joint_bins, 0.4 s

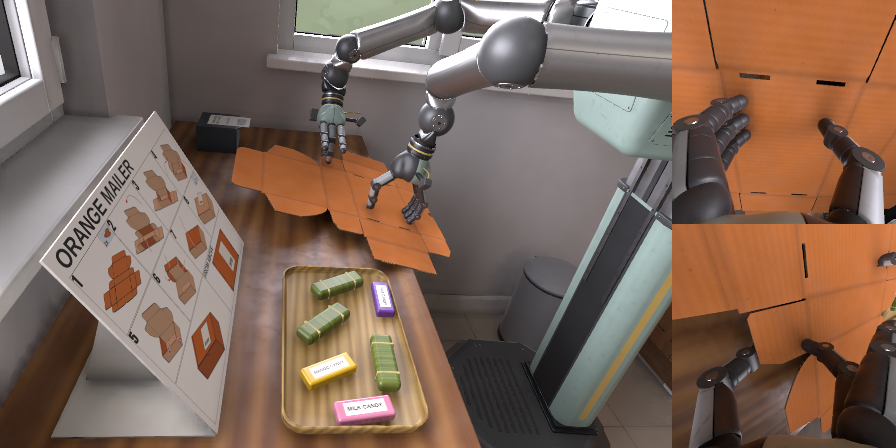R joints 87 37 -117 57 -46 43 26, 652 -250 842, 0 56 -83, -12 82 56, 40, tips 0 -30 145, 23 101 131, 0 28 146, -23 101 131. L joints 90 1 -112 93 -69 -16 9, 497 -43 824, 25 2 -97, 96 11 25, 80, tips 0 50 145, 23 -48 146, 0 -48 146, -23 -48 146. Torso joints 734. Base. Camera 701 893 1336, -7 -85 -52, -99 1 12

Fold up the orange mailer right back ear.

130 129 129 132 127 124 129 76 128 130 128 128 128 128 128 125 128 128 128 128 128 129 129 125 129 132 124 161 128 128 128 128 128 128 128 129 129 128 128 128 128 128 128 128
